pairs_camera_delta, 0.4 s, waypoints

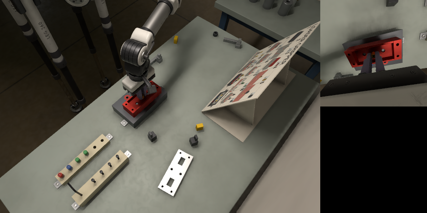R -69 -45 882, 3 50 86, -68 65 -35, 11. Base. Camera 823, -2 -50 -87

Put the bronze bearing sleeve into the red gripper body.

position x=+0 y=+5 z=+9 rotation rx=-0.1 ry=+0.0 rz=+0.0 grip=-11 | base forward=+0 left=+0 turn_left=+0.0
